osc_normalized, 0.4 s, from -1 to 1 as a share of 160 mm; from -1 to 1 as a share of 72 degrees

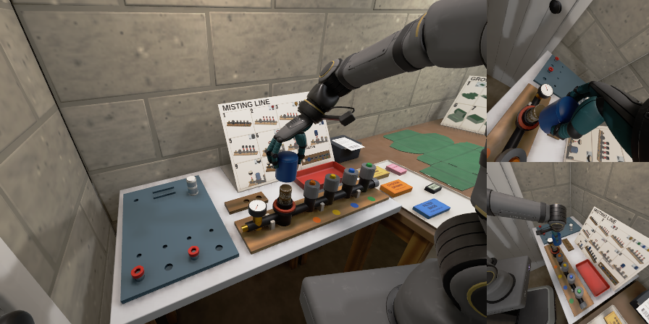R 384 169 1007, 0 0 -100, -6 100 0, 46, tips 12 10 105, 20 68 105, 5 68 105. Camera -81 320 1283, 86 -8 -50, -11 -99 -3

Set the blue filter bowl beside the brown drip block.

[0.380, -0.066, -0.355, 0.005, -0.004, -0.311, 0.24, 0.000, 0.000, 0.000, 0.000, 0.000, 0.000, 0.000, 0.000, 0.000]
